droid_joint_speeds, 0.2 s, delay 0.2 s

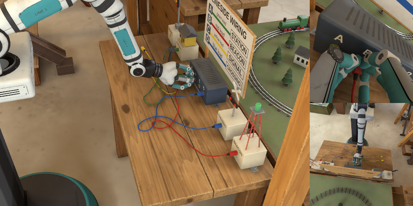R joints -10 65 97 17 -51 105, 784 64 50, 93 -8 -37, -21 -92 -32, 6, tips 0 -11 141, 5 -3 138, 6 7 140, -2 13 141, -10 -10 142. Torso joints 753. Base. Camera 293 -1123 997, 20 73 -65, 96 -27 0

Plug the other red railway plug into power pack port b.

[0.01, 0.01, -0.03, 0.00, 0.02, -0.01, 0.92, 0.000, 0.000, 0.000, 0.000, 0.000, 0.000, 0.000, 0.000, 0.000, 0.000, 0.000, 0.000, 0.000, 0.000, 0.000, 0.000, 0.000, 0.000, 0.00]
